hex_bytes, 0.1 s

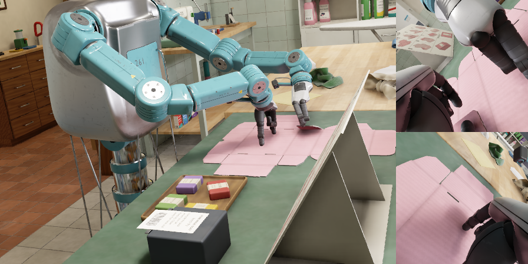R 151 486 1478, 1 100 1, 46 -1 89, 63, tips 16 -7 124, 15 97 126, 6 45 64. L 258 472 1470, 7 97 -24, 20 22 95, 14, tips 18 -27 107, 17 -67 107, 6 -44 74. Base. Camera 501, -4 29 96, 99 13 0

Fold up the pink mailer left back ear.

80080080080080080080780080080080080080080080080080D7EB8457EA7F4805D89800800800800800800800800800800800800
